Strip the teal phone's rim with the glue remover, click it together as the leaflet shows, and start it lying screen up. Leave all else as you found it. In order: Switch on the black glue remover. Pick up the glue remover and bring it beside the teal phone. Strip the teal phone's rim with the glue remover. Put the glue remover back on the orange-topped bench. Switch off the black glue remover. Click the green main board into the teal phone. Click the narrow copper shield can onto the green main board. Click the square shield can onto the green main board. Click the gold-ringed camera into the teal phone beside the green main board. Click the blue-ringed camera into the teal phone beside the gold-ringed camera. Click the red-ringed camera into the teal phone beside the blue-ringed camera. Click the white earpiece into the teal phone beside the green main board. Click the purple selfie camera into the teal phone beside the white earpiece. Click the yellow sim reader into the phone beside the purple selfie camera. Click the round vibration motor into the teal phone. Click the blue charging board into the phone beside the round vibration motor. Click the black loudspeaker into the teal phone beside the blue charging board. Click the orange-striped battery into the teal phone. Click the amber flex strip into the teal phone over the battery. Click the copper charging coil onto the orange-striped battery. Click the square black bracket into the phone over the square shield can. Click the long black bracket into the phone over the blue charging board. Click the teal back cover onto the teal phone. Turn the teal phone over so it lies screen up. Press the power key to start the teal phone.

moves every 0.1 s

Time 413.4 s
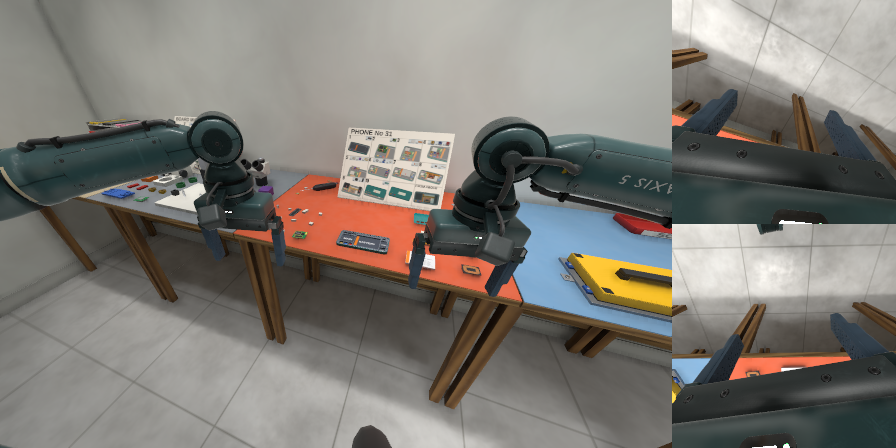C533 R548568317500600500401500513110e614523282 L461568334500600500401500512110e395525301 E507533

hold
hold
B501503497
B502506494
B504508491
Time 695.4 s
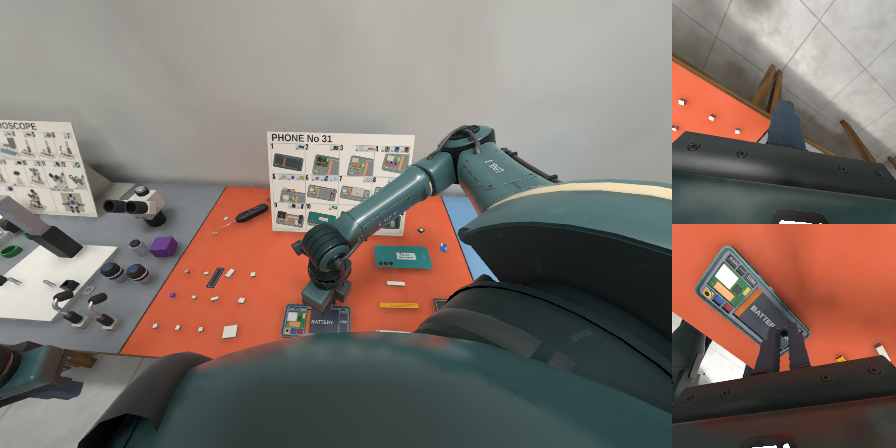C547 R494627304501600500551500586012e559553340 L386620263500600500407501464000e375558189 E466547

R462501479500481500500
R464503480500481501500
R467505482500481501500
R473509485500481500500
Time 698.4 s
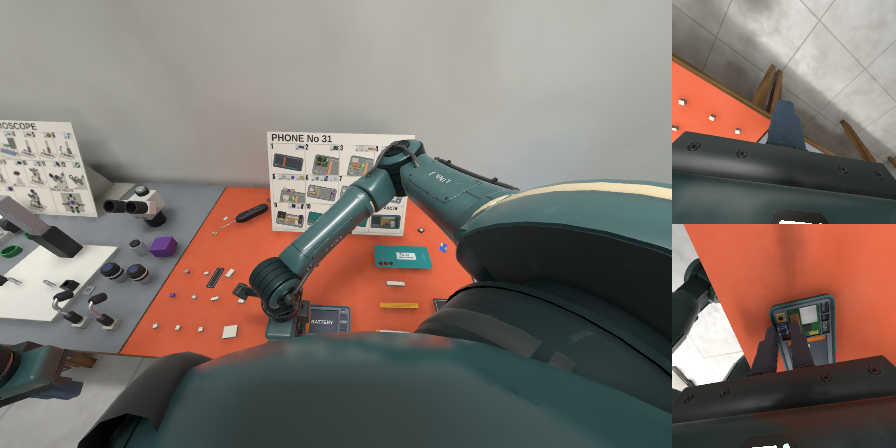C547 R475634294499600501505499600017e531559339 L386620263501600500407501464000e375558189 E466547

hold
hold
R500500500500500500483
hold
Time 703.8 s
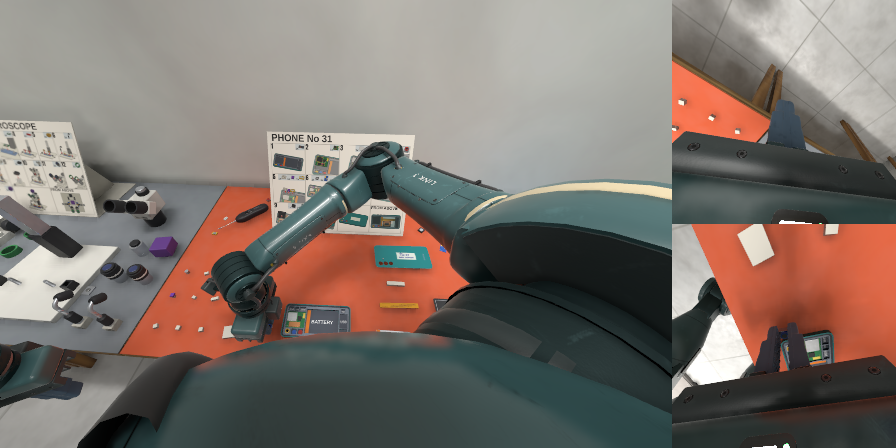C547 R460632294499600500506500600011e520558336 L386620263501600500407501464000e375558189 E466547

R489514501
R495511500
R499506500
hold
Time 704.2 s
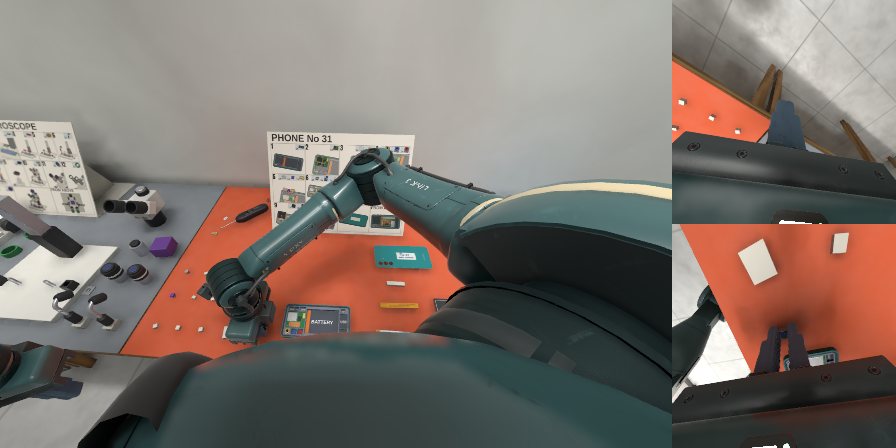C547 R457636294499600500506500600011e517560335 L386620263501600500407501464000e375558189 E466547

hold
hold
R500500500501500500509
hold
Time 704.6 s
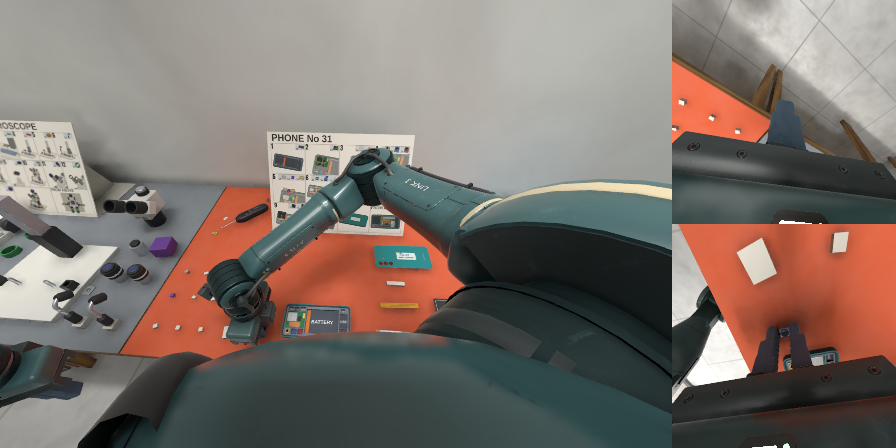C547 R457636294499600501506499600019e517560335 L386620263501600500407501464000e375558189 E466547

R500500500500500500500
hold
R500500500
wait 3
R500498500
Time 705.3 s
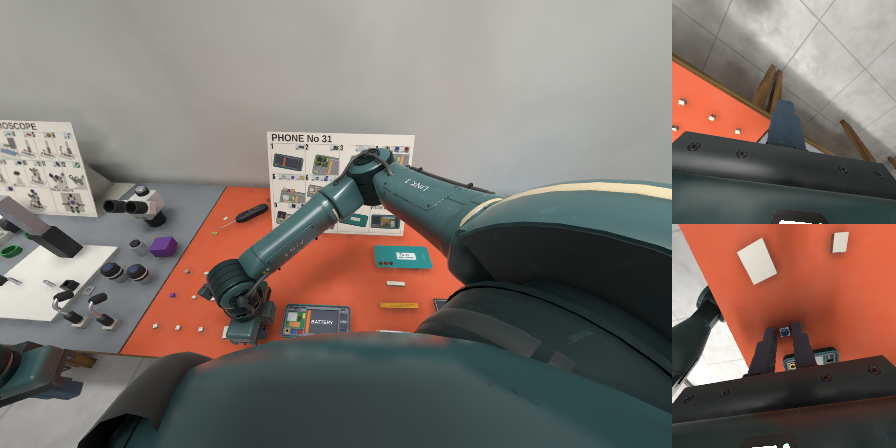C547 R457636294499600501506499600020e517560335 L386620263501600500407501464000e375558189 E466547

R500494500
R500491500
R500490500
R500493500
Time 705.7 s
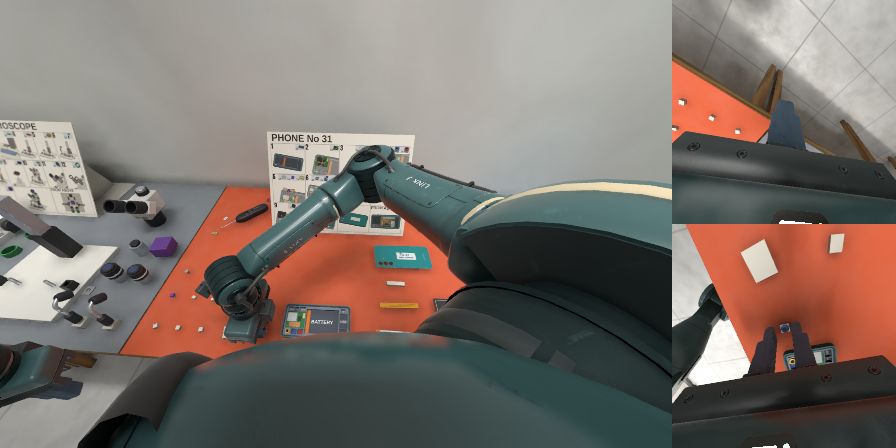C547 R457633294499600501506500600020e518559335 L386620263501600500407501464000e375558189 E466547

hold
R500499500
hold
hold
R500503501
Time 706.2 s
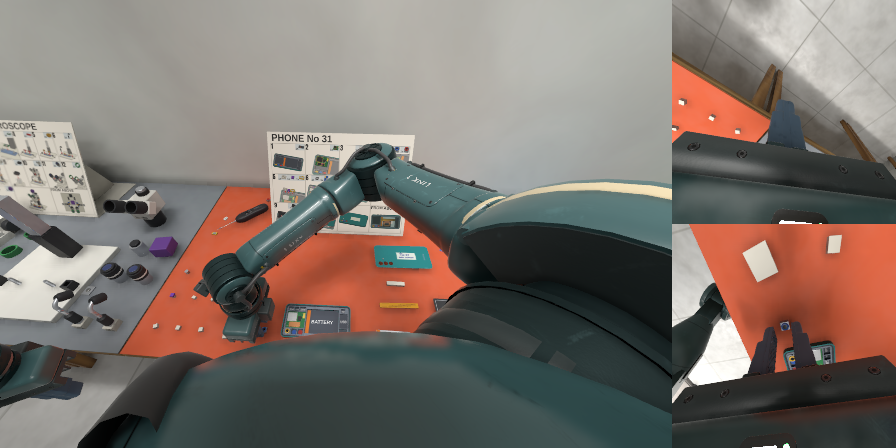C547 R457632294499600501506499600020e518558336 L386620263501600500407501464000e375558189 E466547

R501506501
R501509501
R500509500
R500508499
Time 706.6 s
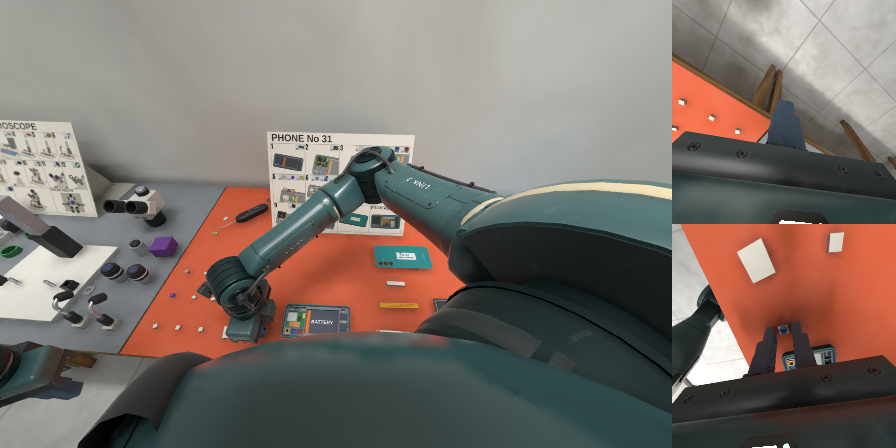C547 R457635295499600501506499600020e518560335 L386620263501600500407501464000e375558189 E466547

R500506499
hold
hold
hold
R500500500500501500497
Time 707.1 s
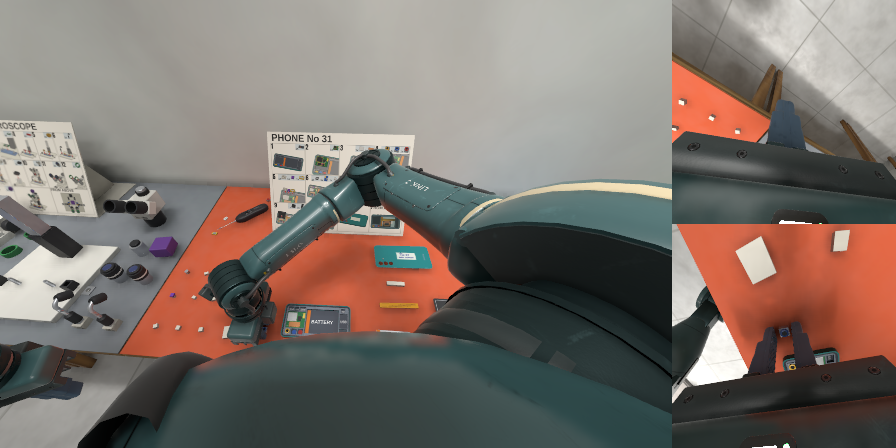C547 R457637295499600501506499600020e518561335 L386620263501600500407501464000e375558189 E466547

hold
hold
R500500500500500500497
hold
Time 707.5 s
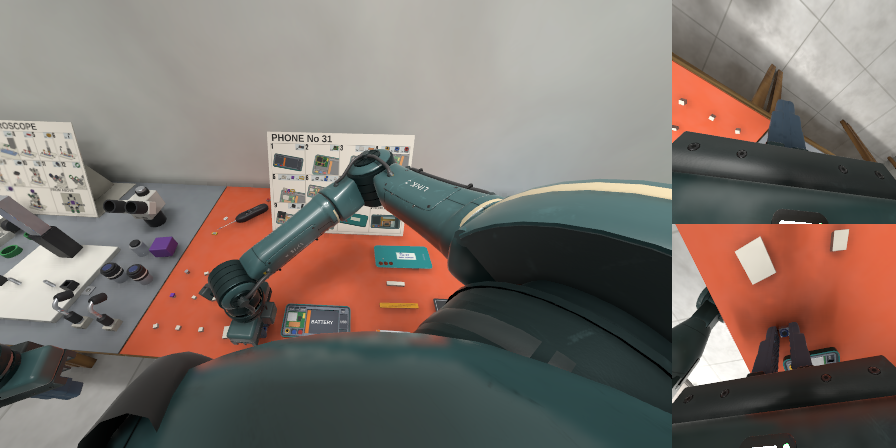C547 R457637295499600501507500600014e518561335 L386620263501600500407501464000e375558189 E466547

R500500500500500500497
hold
R500500500500500500497
hold
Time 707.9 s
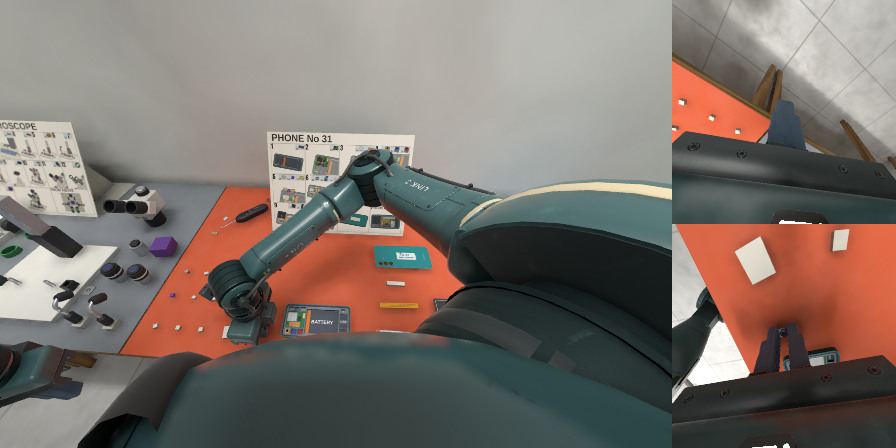C547 R457637295499600501507500600011e518561335 L386620263501600500407501464000e375558189 E466547

hold
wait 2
R502492500
R507485500
R518484500
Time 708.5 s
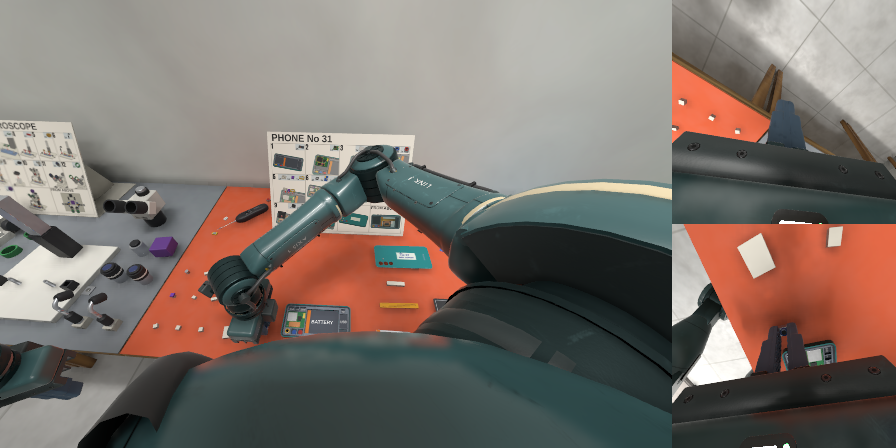C547 R459633294499600501507499600010e519559336 L386620263501600500407501464000e375558189 E466547

R529489499
R533495498
R532501498500499499500
R523506498
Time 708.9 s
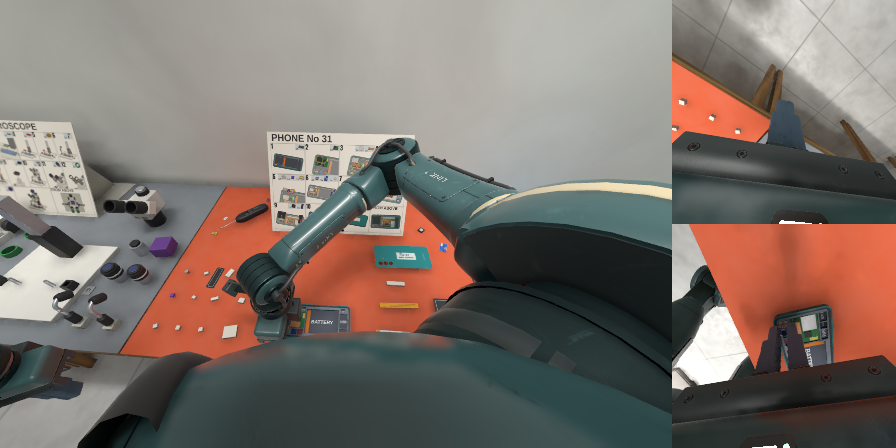C547 R472632294499600501506499600010e528558339 L386620263501600500407501464000e375558189 E466547

R514508499499500499500
R506506499
R503503500
hold
hold
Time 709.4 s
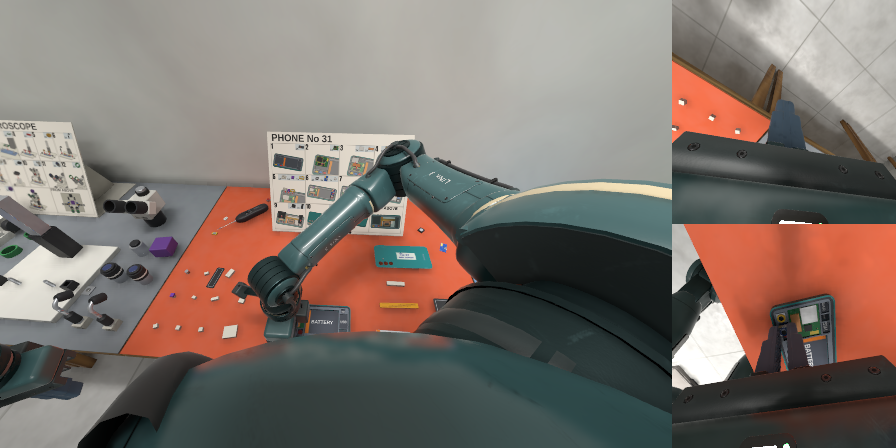C547 R475634294500600500506500600010e531559339 L386620263501600500407501464000e375558189 E466547

R500501500
R500502500501500500500
R499502500501500501500
R499502500
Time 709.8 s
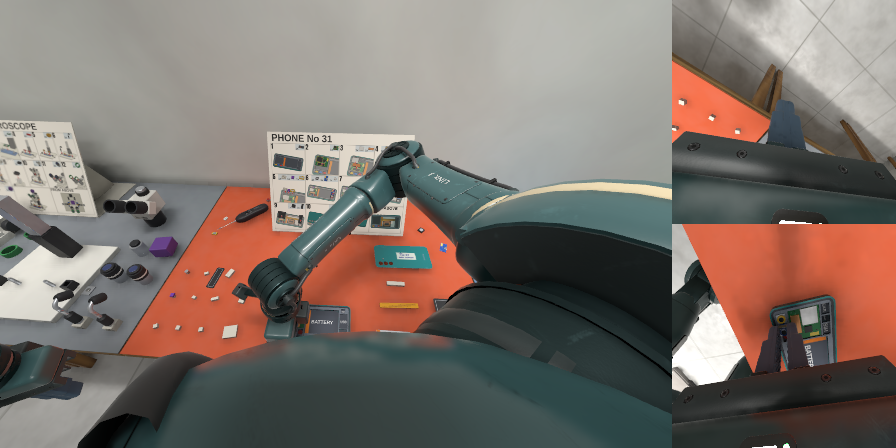C547 R475634294499600501506499600010e531559339 L386620263501600500407501464000e375558189 E466547

hold
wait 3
R501500501
R501501501
hold
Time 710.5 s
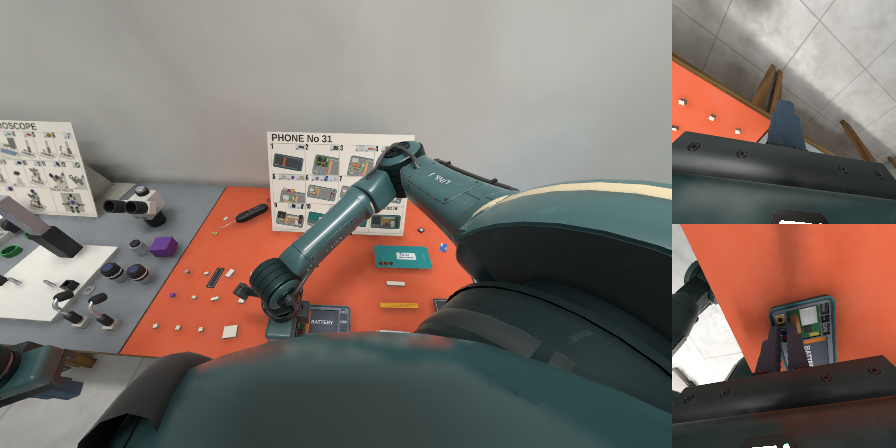C547 R475635294499600501506499600010e532559339 L386620263501600500407501464000e375558189 E466547

R500502500
hold
R500502500
hold
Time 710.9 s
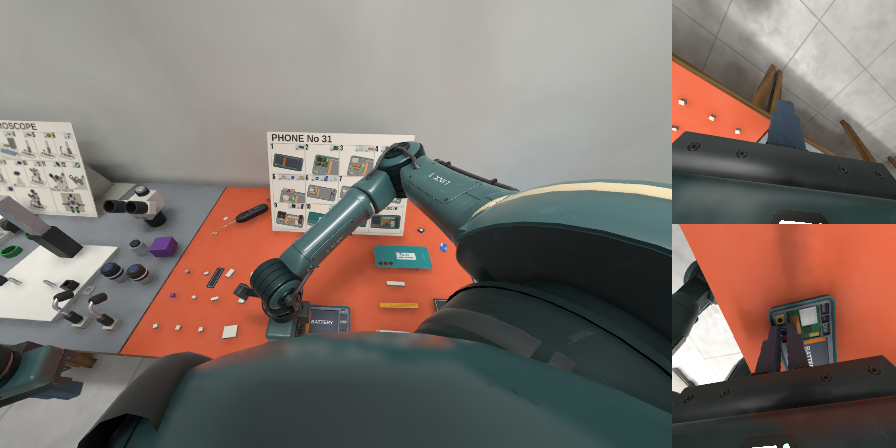C547 R475635294499600501506499600010e532559339 L386620263501600500407501464000e375558189 E466547

hold
R500501499
R500500499
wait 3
R499500500
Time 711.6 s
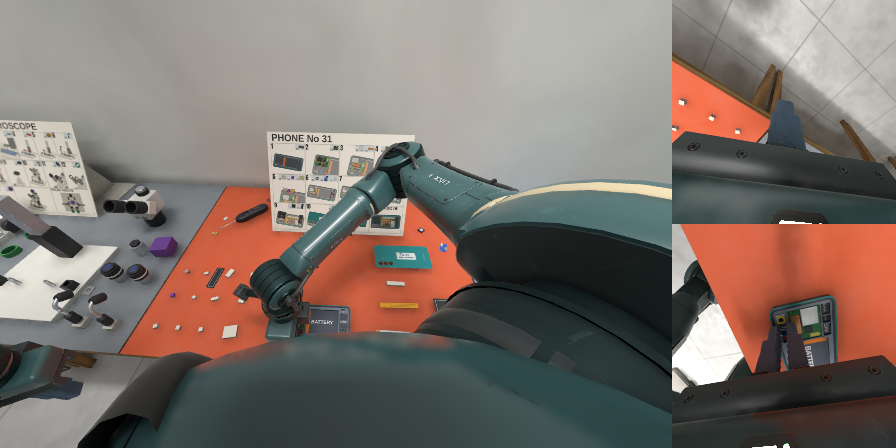C547 R475635294499600501506499600010e531560339 L386620263501600500407501464000e375558189 E466547

hold
R500501500
hold
hold
hold
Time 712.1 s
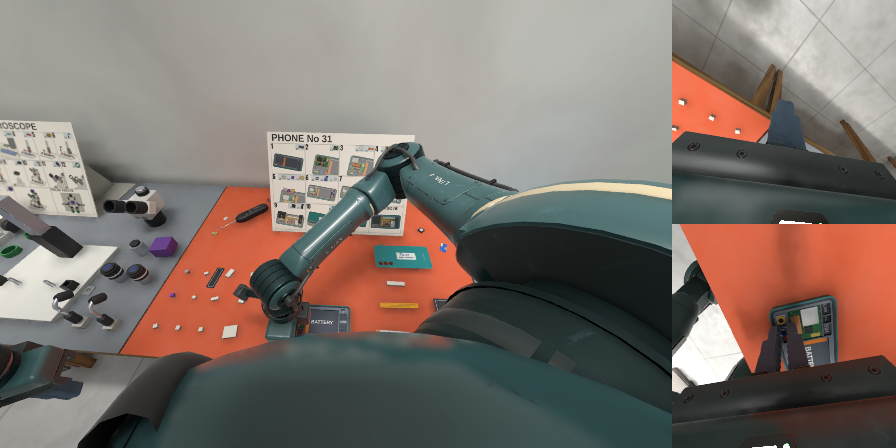C547 R475635294499600501506499600010e531560339 L386620263501600500407501464000e375558189 E466547

R500500500500499500506
hold
R500500500500500500500
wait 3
R500498500
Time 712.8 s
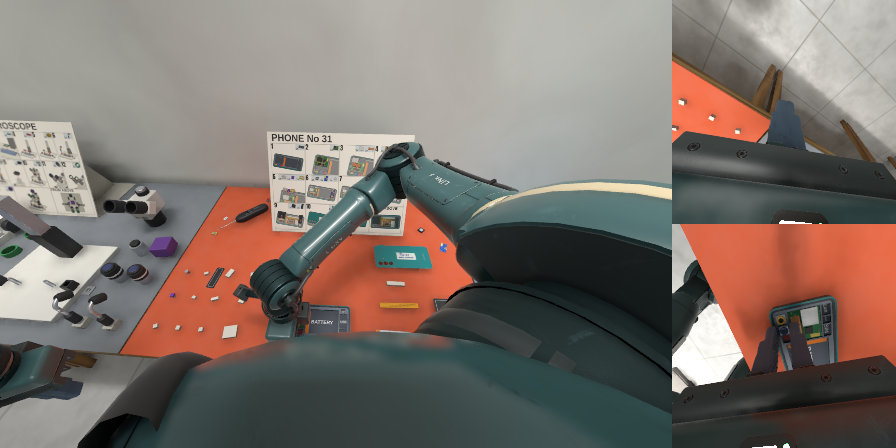C547 R475635294499600501506499600016e531560339 L386620263501600500407501464000e375558189 E466547

R500495500
R500495500
R500497500
hold
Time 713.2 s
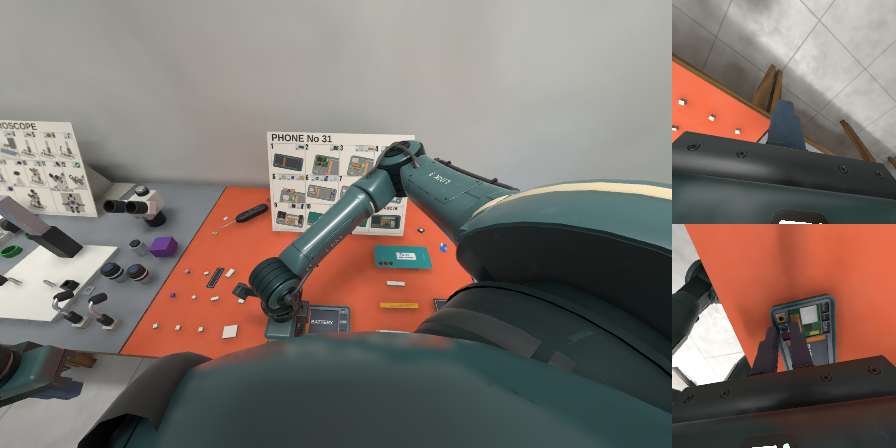C547 R475634294499600501506499600016e531559339 L386620263501600500407501464000e375558189 E466547

hold
hold
R500500500500500500484
hold
hold
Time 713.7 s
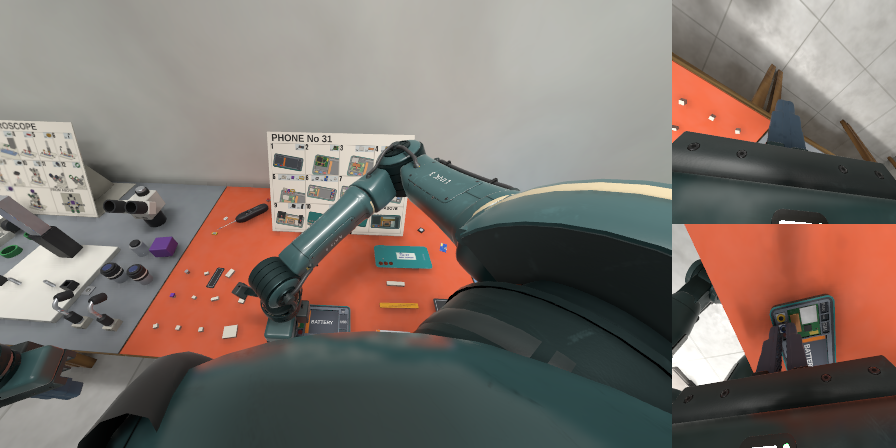C547 R475634294499600501506499600003e531559339 L386620263501600500407501464000e375558189 E466547

hold
R500502500
R500505500
R500507499
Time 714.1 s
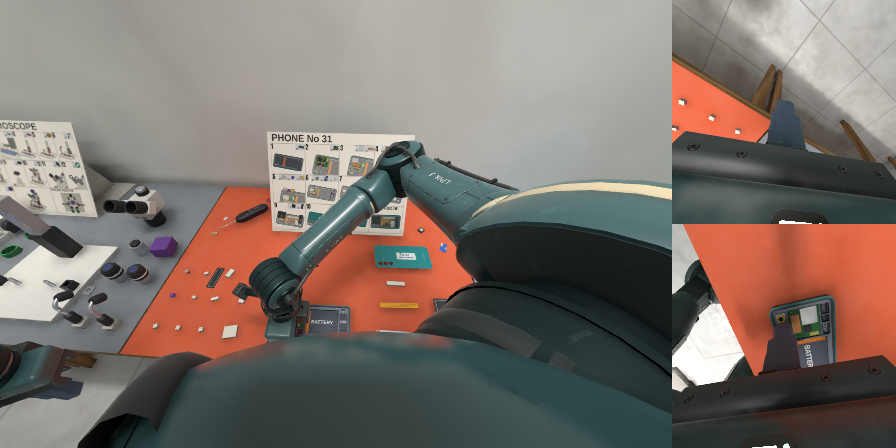C547 R475635294499600501506499600000e531559339 L386620263501600500407501464000e375558189 E466547

R500508499e497501499
R500507500
R500509500
R500510500
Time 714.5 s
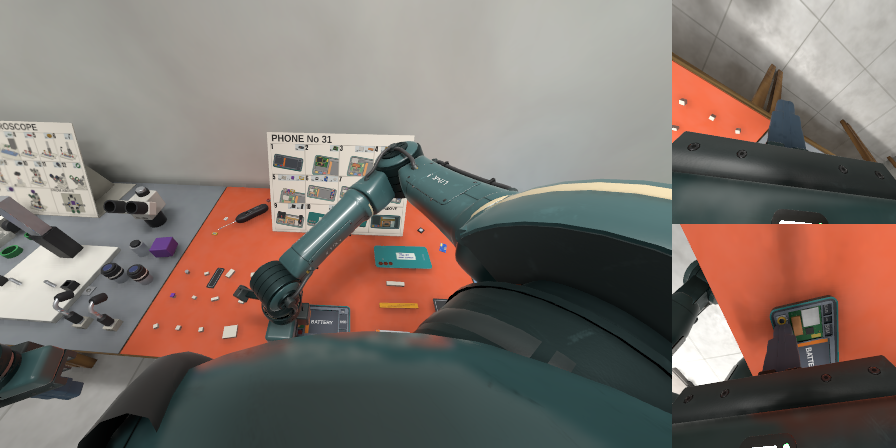C547 R475636294499600501506499600000e531559339 L386620263500600501407501464000e375558189 E466547

hold
hold
R500501500
R500493500
R500487500
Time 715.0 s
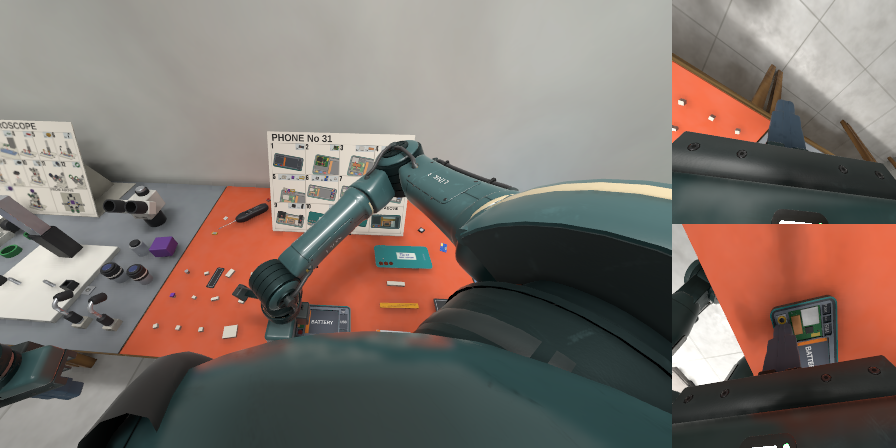C547 R475634293499600501506499600000e531559339 L386620263501600500407501464000e376558189 E466547

R500483500
R500485500
R500488500
R500493500
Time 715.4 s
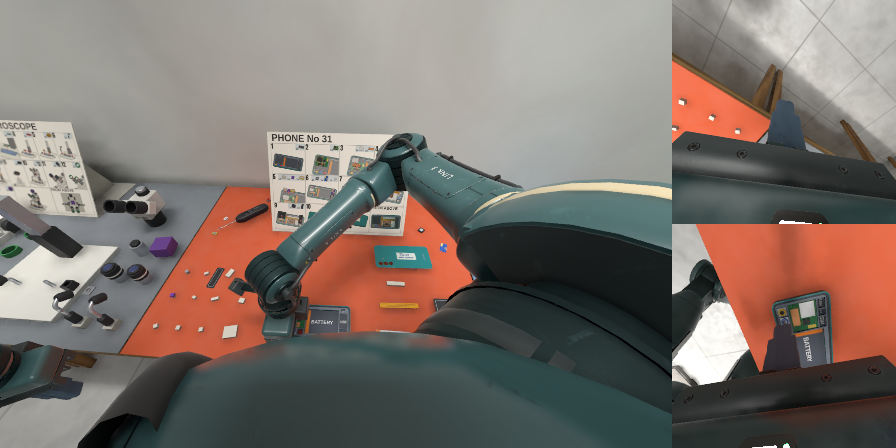C547 R475629293499600501506499600000e531556340 L386620263501600500407501464000e375558189 E466547

hold
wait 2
B500500498
B501502491
B502504481
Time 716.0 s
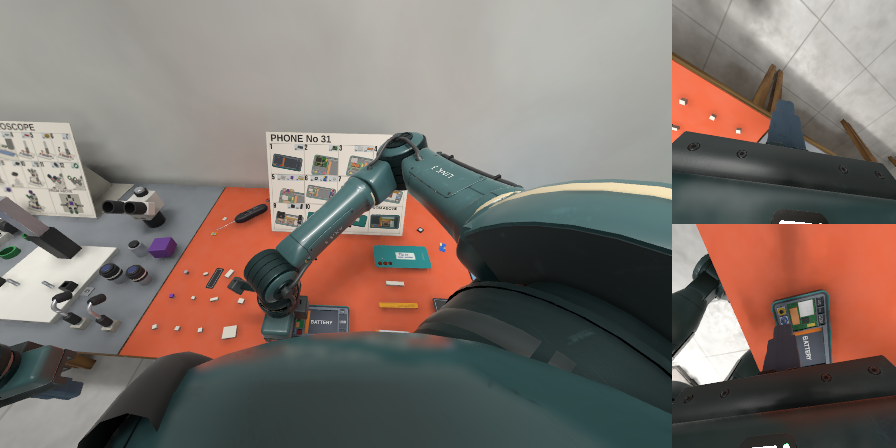C547 R475628294499600501506499600000e532556340 L386620263500600500406501465000e375558190 E466547

B502506471
B503508462
B504510453
B505512444
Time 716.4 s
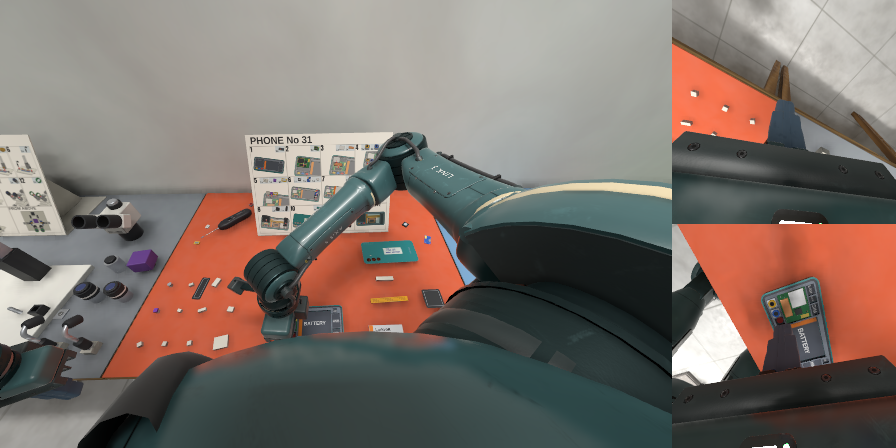C547 R475628294499600501508499600000e533556339 L386620265500600500406501466000e374558192 E466547

B506514437
B507515430
B507516424
B507516421
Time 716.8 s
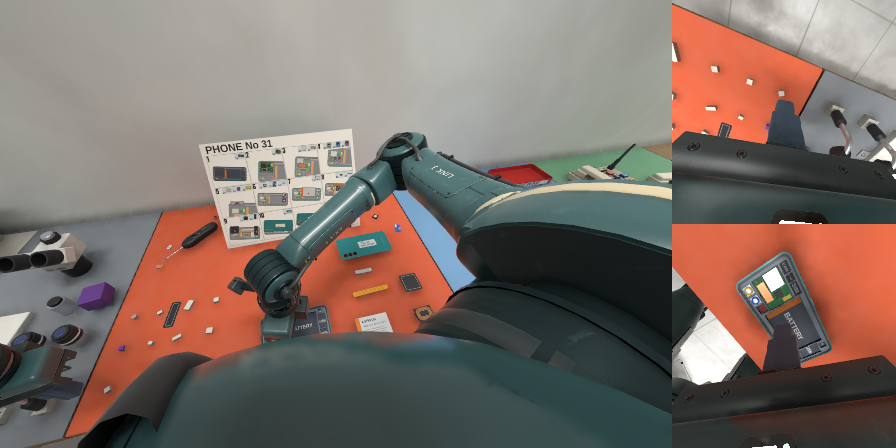C547 R471629295499600501508499600000e529556340 L382621267501600500406501467000e369558193 E466547

B507517419
B508517417
B508517416
B508517417
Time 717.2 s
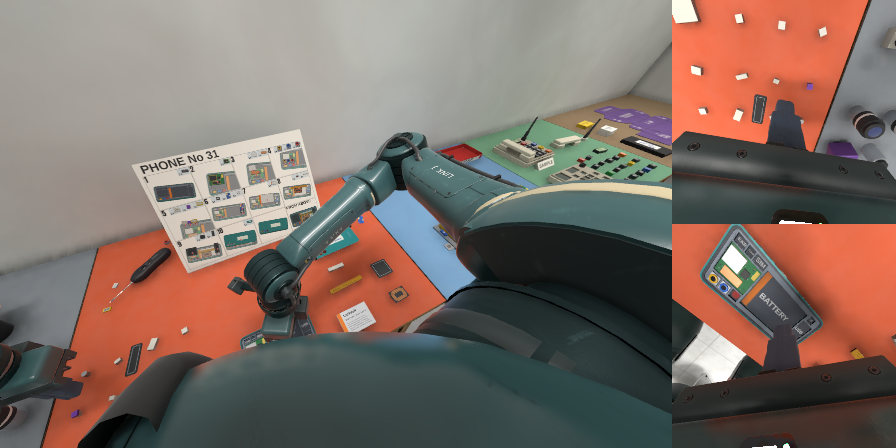C547 R478630294499600501508499600000e535557339 L388622266501600500406501467000e376559192 E466547

B508517418
B508516422
B507515427
B506514432
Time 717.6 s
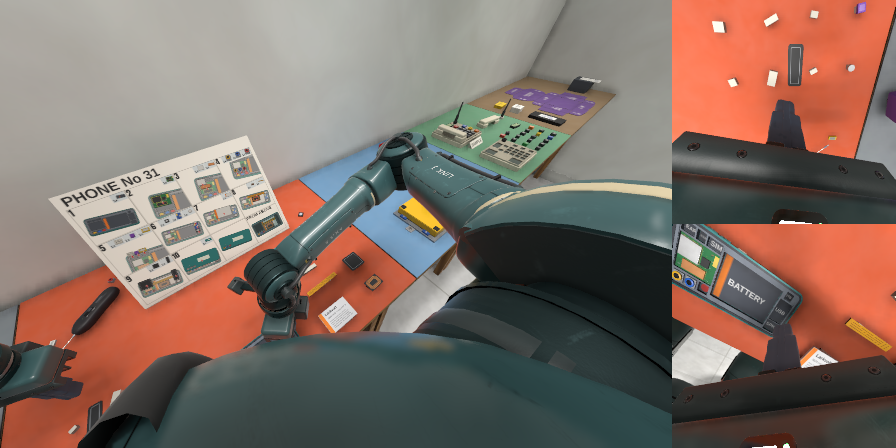C547 R478630294499600501508499600000e535557339 L388622265501600500406501466000e376559192 E466547

B505513439
B505511447
B504509456
B503507465
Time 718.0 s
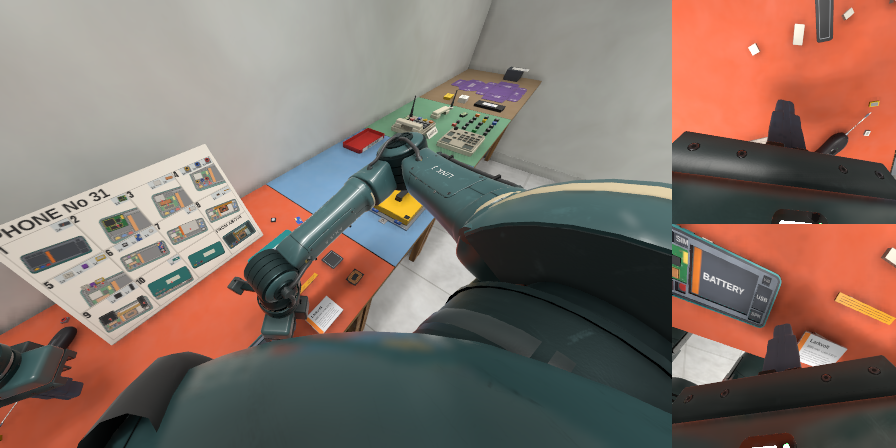C547 R476633296499600501507499600000e533560342 L387625267501600500406501465000e376562193 E466547

B502506474
B501504484
hold
hold
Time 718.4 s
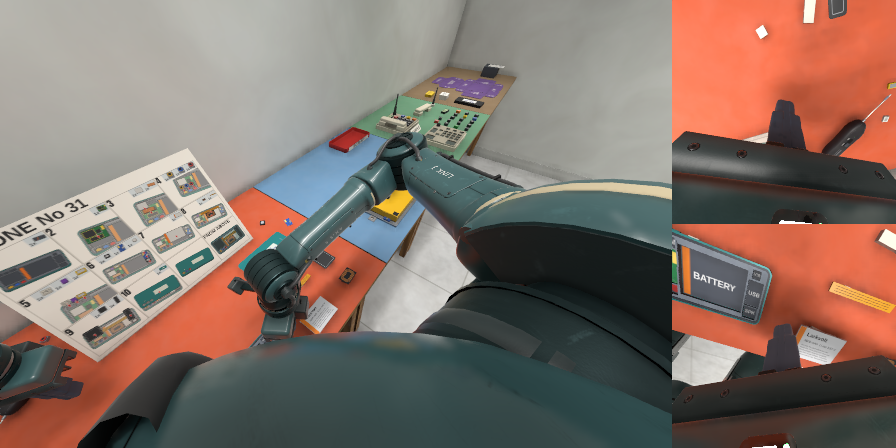C547 R476633296499600501505499600000e532560342 L387625265501600500407501464000e377562191 E466547

B500500500
E508500
E531500
E564500
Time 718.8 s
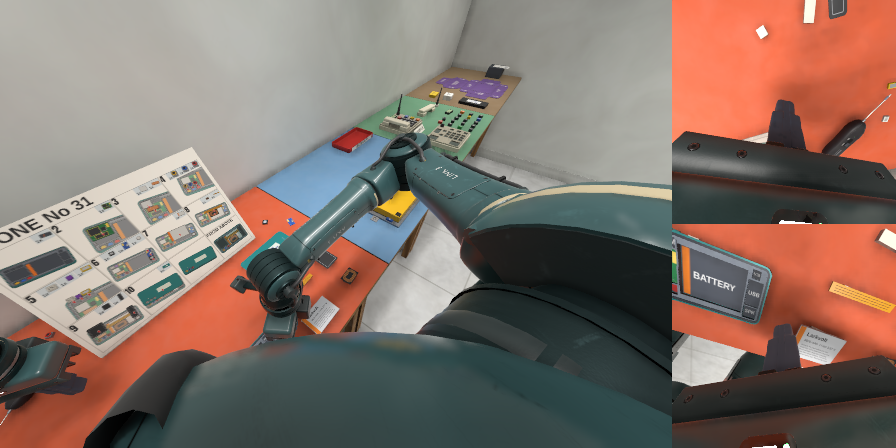C547 R477633296499600501507499600000e533560342 L387625266501600500406501465000e376562193 E468547

E598500
E626500
E643500
E647500
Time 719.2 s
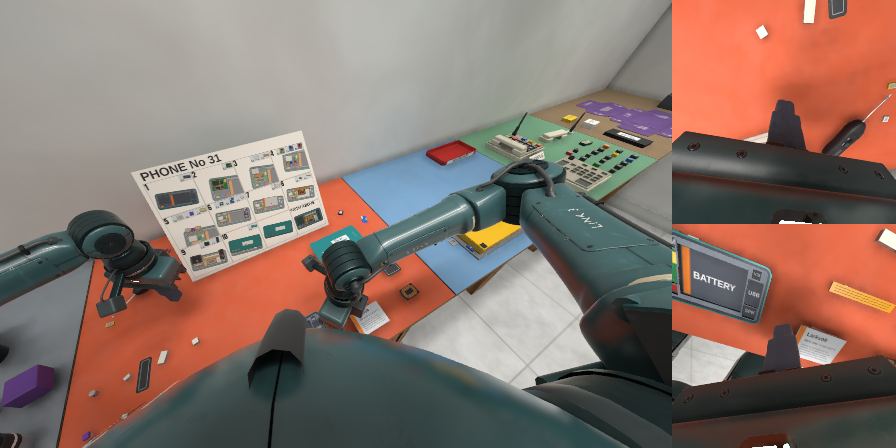C547 R501628300499600501546499589000e572556320 L408620308501600500400501505000e368558245 E494547

E638500
E616500
E583500
hold
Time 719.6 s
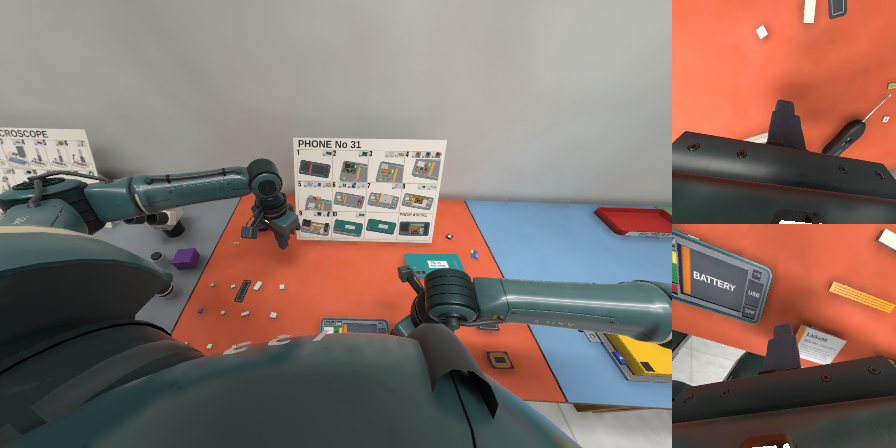C547 R539629286500600501586499551000e609556266 L464621343501600500418501557000e397558310 E524547

hold
hold
hold
hold
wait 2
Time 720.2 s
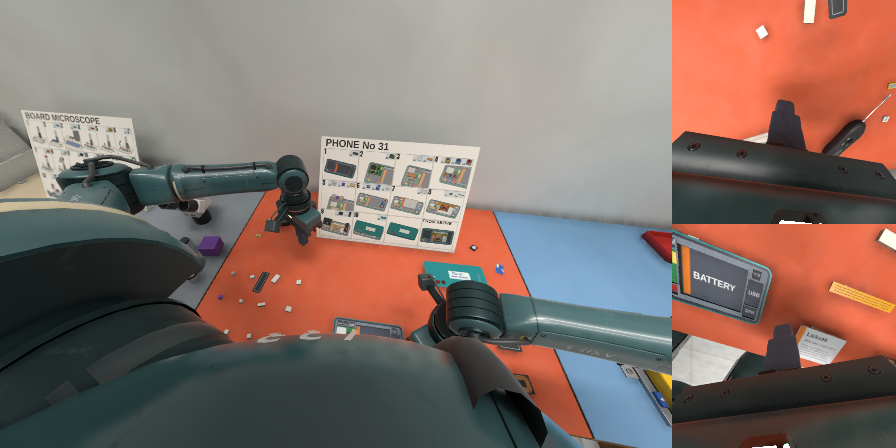C547 R544629281500600501592499540000e611556251 L476621346501600500426501567000e406558322 E528547

R509499503 L493501504500500500519
R519497506 L485501509
R531495510 L476502515
R539494513 L470503520
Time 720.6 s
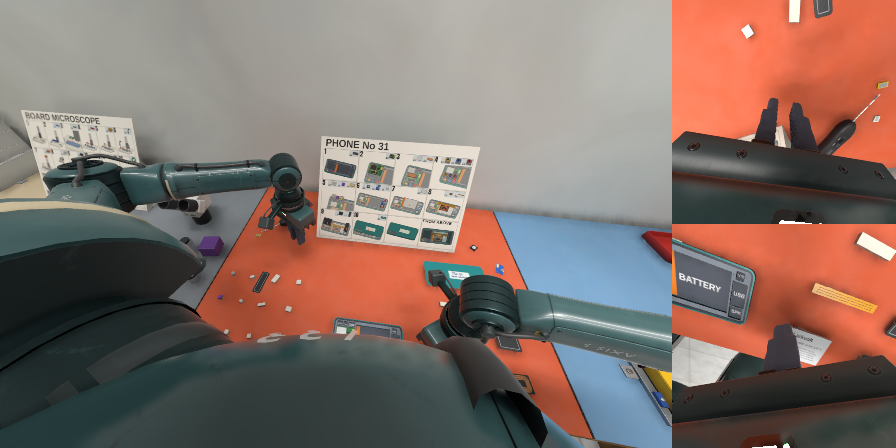C547 R551628283500600501592499540000e615553247 L471621350501600500426501567019e403556320 E528547

R546493516 L466504525
R550492517 L465505530
R551492517 L467505535
R551492517 L472506539
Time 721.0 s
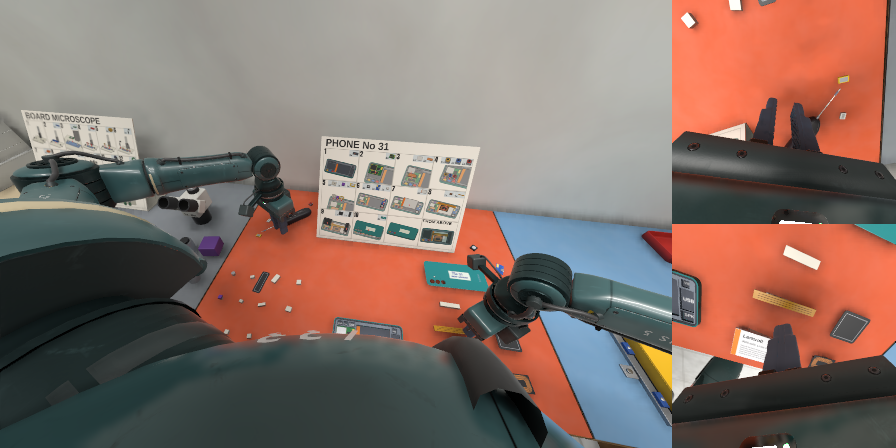C547 R571624289500600501592500540000e621548236 L457623362501600499426501567019e399554317 E528547

R551492517 L481507544
R551492517 L491507546
R551493517 L503506546501500501500
R549493516 L515506545
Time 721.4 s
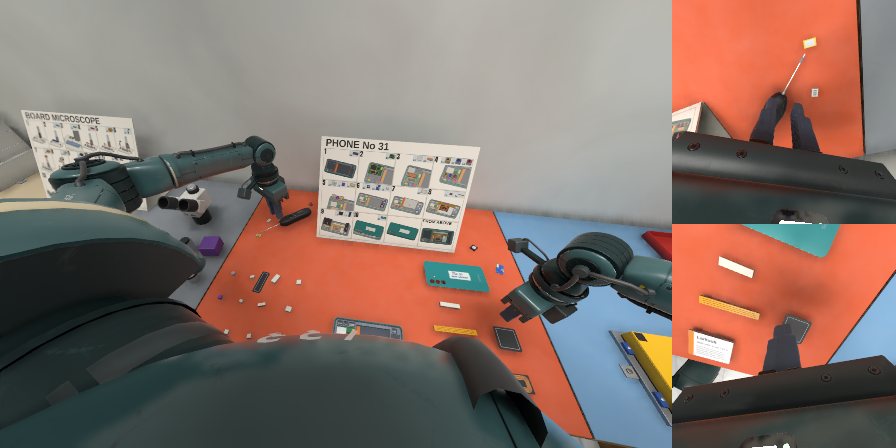C547 R592621296499600502592500540000e624545230 L452626380501600499426501567019e407558323 E528547

R544494514500500499500e501493498 L525506541e546509525
R536494512 L532506537
R527495510 L536505534503500499500
R519497507 L538506529506501496500
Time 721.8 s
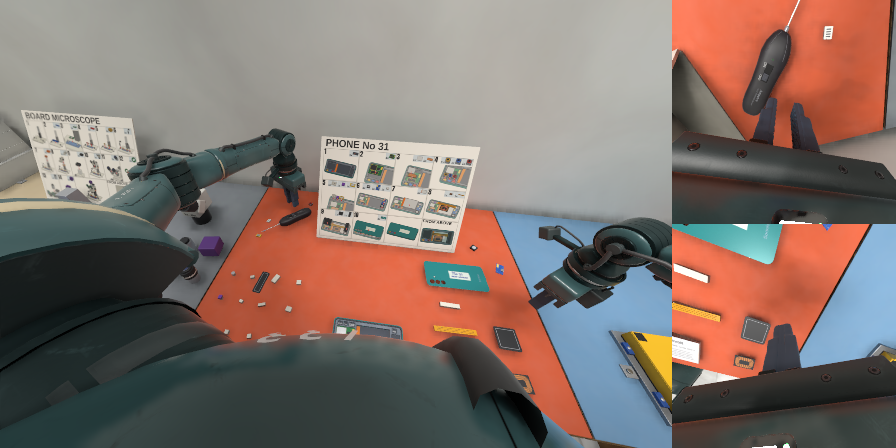C547 R608618301500600502592500540000e624543229 L464628396502600500426501567019e427561332 E528547

R510499503 L534507525509501494500
R503499501 L528510520510500493500
R500500500 L519512513509500493500
L512512508507500494500
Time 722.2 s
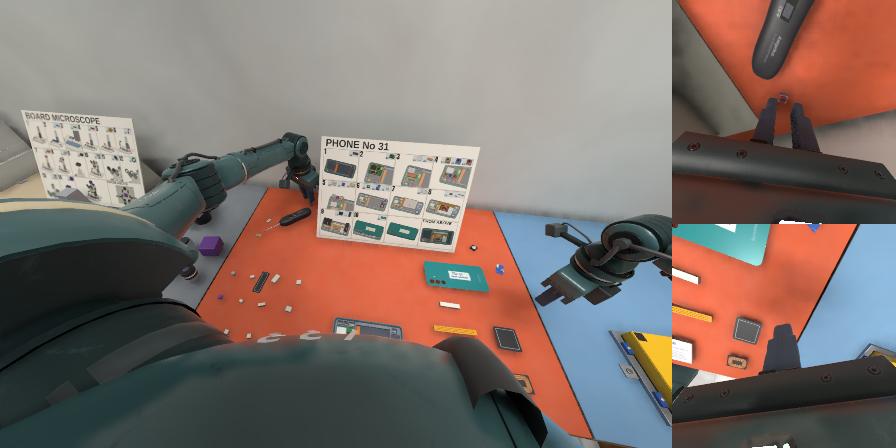C547 R612618304500600502591499541000e626543232 L475632405511599512426500567019e435564333 E528547

L505507504
L502502501
R500500500
hold
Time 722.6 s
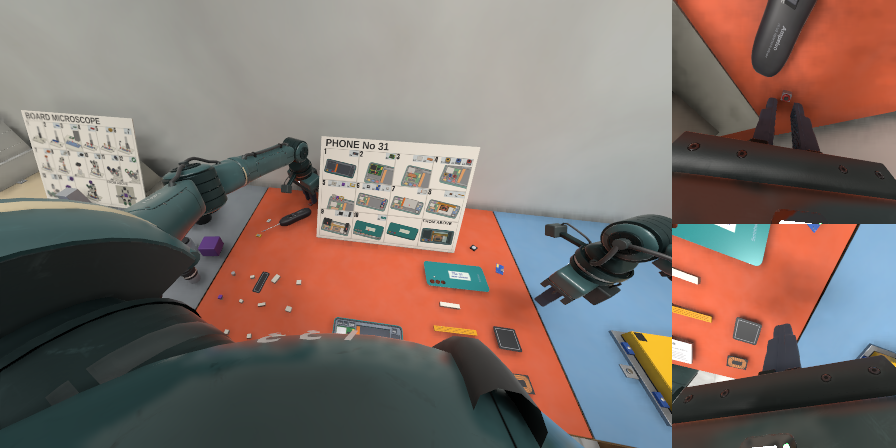C547 R612618304500600502591499541000e626543232 L477634406513598515426500567019e435565332 E528547

L500501500
L499503499500502499500
L499505499500503499500
L499506499500503500500
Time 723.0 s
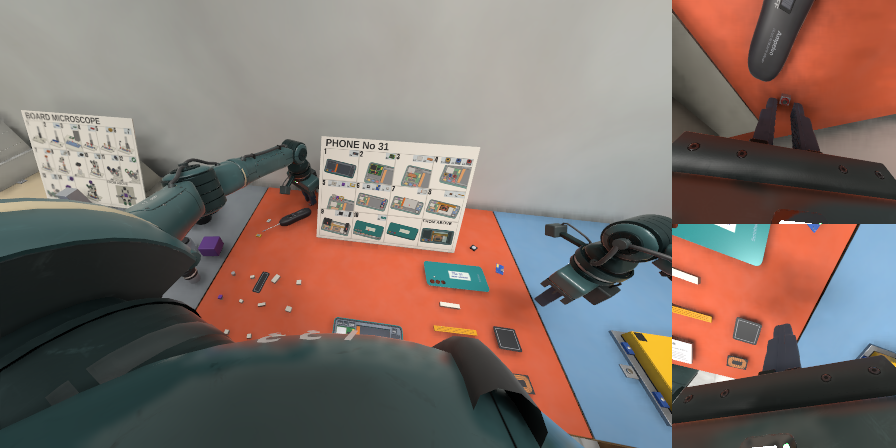C547 R612618304500600502591499541000e626543232 L476635405514598515427500569019e435566332 E528547

L501507499500502500500
L500507500500502500500
L500505500
L500503500
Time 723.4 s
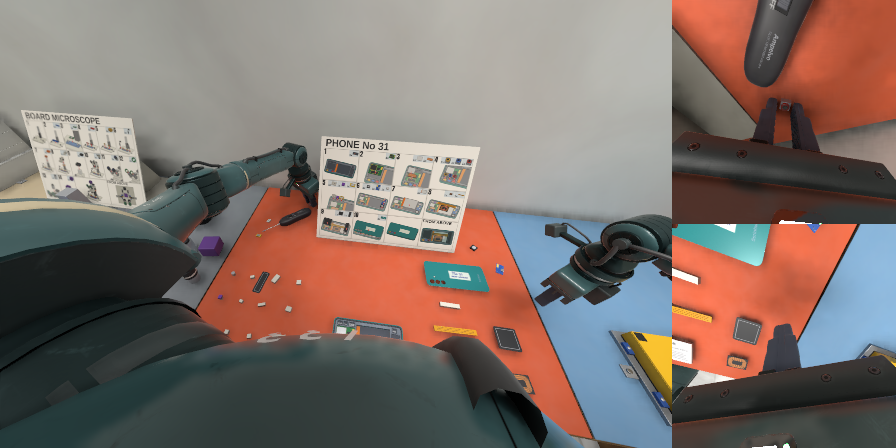C547 R611618302500600502592499540000e624543230 L477638405515598514430500571019e436567332 E528547

L500503500
hold
hold
L500499500
L500496500
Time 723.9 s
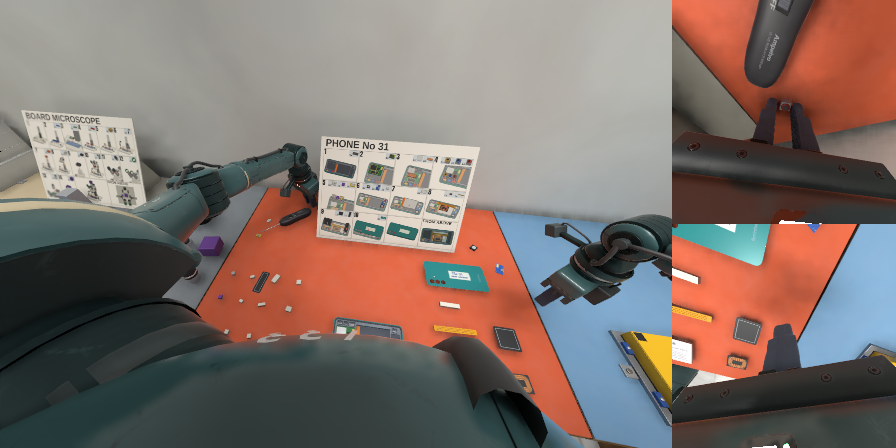C547 R612618304500600502591499541000e626543232 L477638405515598514429500570019e436567332 E528547

hold
hold
hold
L500500500500500500497
hold
